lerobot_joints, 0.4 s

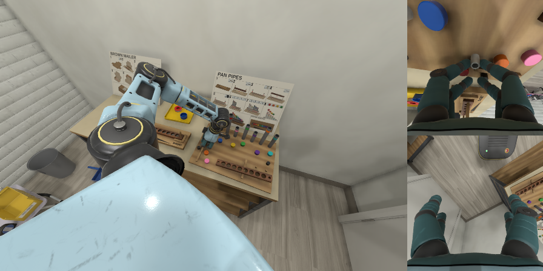R joints -12 123 35 120 127 -90 -46, 365 -263 406, 0 0 -100, 0 100 0, 112, tips 19 -66 131, 19 66 131, -19 66 131, -19 -66 131. L joints 80 66 -117 101 -105 74 -96, 364 386 37, -21 22 -95, -73 -68 0, 12, tips 19 14 131, 19 -14 131, -19 -12 130, -19 12 130. Torso joints 731. Base. Head 52 53. Camera 98 59 663, 37 48 -80, 79 -61 0
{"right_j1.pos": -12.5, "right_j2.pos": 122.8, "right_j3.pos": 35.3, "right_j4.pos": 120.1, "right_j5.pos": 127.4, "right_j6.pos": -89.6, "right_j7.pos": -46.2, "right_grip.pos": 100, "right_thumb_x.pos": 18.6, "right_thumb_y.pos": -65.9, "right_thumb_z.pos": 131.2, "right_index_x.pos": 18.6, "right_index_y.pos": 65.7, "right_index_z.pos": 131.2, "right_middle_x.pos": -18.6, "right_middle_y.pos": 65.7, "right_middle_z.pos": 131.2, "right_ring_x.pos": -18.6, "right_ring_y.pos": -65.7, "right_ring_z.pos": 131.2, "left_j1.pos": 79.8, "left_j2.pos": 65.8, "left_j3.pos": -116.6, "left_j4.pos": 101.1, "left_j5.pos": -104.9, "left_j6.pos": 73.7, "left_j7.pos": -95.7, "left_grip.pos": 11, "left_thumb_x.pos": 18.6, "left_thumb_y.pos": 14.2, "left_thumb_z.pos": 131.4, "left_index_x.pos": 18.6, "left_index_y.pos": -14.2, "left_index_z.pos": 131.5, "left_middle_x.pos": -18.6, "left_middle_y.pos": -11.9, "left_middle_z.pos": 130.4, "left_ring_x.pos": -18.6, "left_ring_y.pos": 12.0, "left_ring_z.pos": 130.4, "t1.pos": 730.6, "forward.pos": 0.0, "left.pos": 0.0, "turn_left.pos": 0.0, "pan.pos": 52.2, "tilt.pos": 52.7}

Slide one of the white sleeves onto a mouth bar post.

{"right_j1.pos": -12.4, "right_j2.pos": 122.8, "right_j3.pos": 35.3, "right_j4.pos": 120.2, "right_j5.pos": 127.4, "right_j6.pos": -89.6, "right_j7.pos": -46.2, "right_grip.pos": 100, "right_thumb_x.pos": 18.6, "right_thumb_y.pos": -65.8, "right_thumb_z.pos": 131.2, "right_index_x.pos": 18.6, "right_index_y.pos": 65.7, "right_index_z.pos": 131.2, "right_middle_x.pos": -18.6, "right_middle_y.pos": 65.7, "right_middle_z.pos": 131.2, "right_ring_x.pos": -18.6, "right_ring_y.pos": -65.7, "right_ring_z.pos": 131.2, "left_j1.pos": 80.6, "left_j2.pos": 66.7, "left_j3.pos": -116.3, "left_j4.pos": 102.2, "left_j5.pos": -104.8, "left_j6.pos": 74.8, "left_j7.pos": -95.8, "left_grip.pos": 0, "left_thumb_x.pos": 18.6, "left_thumb_y.pos": 5.1, "left_thumb_z.pos": 126.8, "left_index_x.pos": 18.6, "left_index_y.pos": 0.8, "left_index_z.pos": 124.8, "left_middle_x.pos": -18.6, "left_middle_y.pos": -0.3, "left_middle_z.pos": 124.7, "left_ring_x.pos": -18.6, "left_ring_y.pos": -0.5, "left_ring_z.pos": 125.5, "t1.pos": 730.6, "forward.pos": 0.0, "left.pos": 0.0, "turn_left.pos": 0.0, "pan.pos": 52.1, "tilt.pos": 52.7}
